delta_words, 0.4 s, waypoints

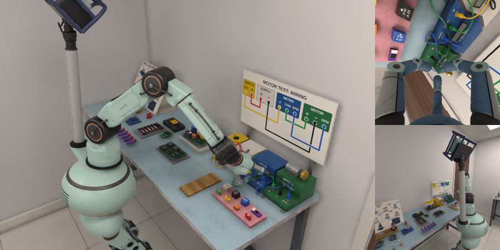R 260 831 1084, 54 75 38, 62 -66 42, 26, tips 0 -21 133, 18 10 133, -18 10 132. Base. Camera 998, -1 48 88, 100 2 0

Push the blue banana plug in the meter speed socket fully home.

done
